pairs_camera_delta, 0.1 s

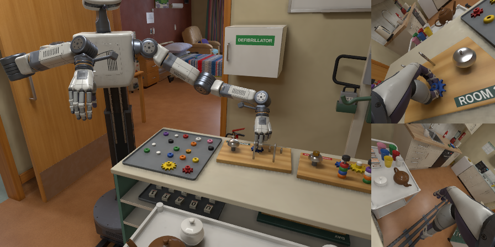R -326 -46 929, 2 92 39, 12 38 -92, 96, tips 15 -12 123, 21 106 124, 4 106 125, -13 107 122, -28 104 102. L 339 104 1269, 2 92 39, 18 -38 91, 15, tips 15 -32 124, 23 -61 125, 7 -62 125, -10 -43 56, -22 -42 51. Base. Camera 640, -2 -92 -39

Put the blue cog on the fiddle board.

R: position x=+0 y=+0 z=+0 | L: position x=+0 y=+1 z=+0 grip=+2 thumb thumb_x=+0 thumb_y=+2 thumb_z=+0 index index_x=+0 index_y=-2 index_z=+0 middle middle_x=+0 middle_y=-2 middle_z=+0 ring ring_x=+0 ring_y=+0 ring_z=+0 little little_x=+1 little_y=+1 little_z=+1
